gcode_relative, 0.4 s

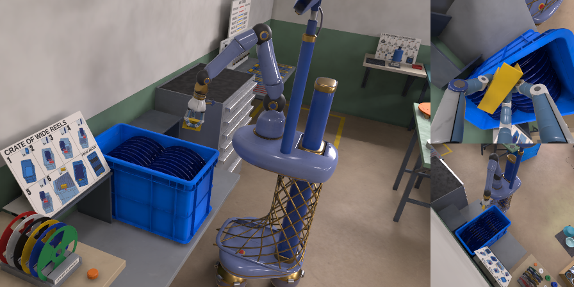R 410 183 464, 16 0 -99, -40 91 -6, 20, tips 0 -26 146, 5 13 141, -5 13 140. Base. Camera -246 1785 1293, 28 -84 -47, -93 -36 10

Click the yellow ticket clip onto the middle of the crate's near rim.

G91 G1 X-86.8 Y79.3 Z-9.5 A-7.1 B-2.1 C32.2 S24.5
